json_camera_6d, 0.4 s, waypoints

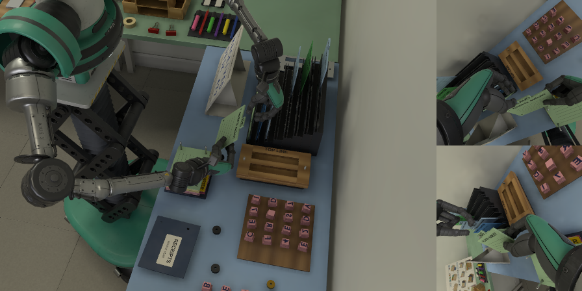R 22 -10 1330, 19 -74 64, 70 56 44, 0, tips 15 39 124, 24 53 125, 6 54 125, -10 42 56, -22 41 51. L 104 -92 1302, -53 45 72, -83 -44 -34, 15, tips 15 -32 125, 24 -62 126, 7 -62 126, -10 -40 65, -22 -39 59. Base. Camera 1184, 0 -61 -79
{"right": {"position": [0.022, -0.010, 1.330], "rotation": [0.687, -0.368, -0.626, 0.702, 0.559, 0.442], "gripper": 0.000, "thumb": [0.015, 0.039, 0.124], "index": [0.024, 0.053, 0.125], "middle": [0.006, 0.054, 0.125], "ring": [-0.010, 0.042, 0.056], "little": [-0.022, 0.041, 0.051]}, "left": {"position": [0.104, -0.092, 1.302], "rotation": [-0.167, 0.779, -0.604, -0.834, -0.439, -0.336], "gripper": 0.015, "thumb": [0.015, -0.032, 0.125], "index": [0.024, -0.062, 0.126], "middle": [0.007, -0.062, 0.126], "ring": [-0.010, -0.040, 0.065], "little": [-0.022, -0.039, 0.059]}, "base": [0.000, 0.000, 0.000]}

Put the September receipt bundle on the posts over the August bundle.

{"right": {"position": [-0.050, 0.018, 1.307], "rotation": [0.926, -0.091, -0.366, 0.321, 0.701, 0.637], "gripper": 0.000, "thumb": [0.016, 0.050, 0.120], "index": [0.023, 0.046, 0.123], "middle": [0.006, 0.049, 0.123], "ring": [-0.010, 0.042, 0.056], "little": [-0.021, 0.041, 0.051]}, "left": {"position": [0.108, -0.113, 1.356], "rotation": [-0.189, 0.774, -0.604, -0.979, -0.194, 0.056], "gripper": 0.012, "thumb": [0.015, -0.034, 0.125], "index": [0.024, -0.060, 0.126], "middle": [0.006, -0.061, 0.126], "ring": [-0.010, -0.040, 0.066], "little": [-0.021, -0.039, 0.059]}, "base": [0.000, 0.000, 0.000]}
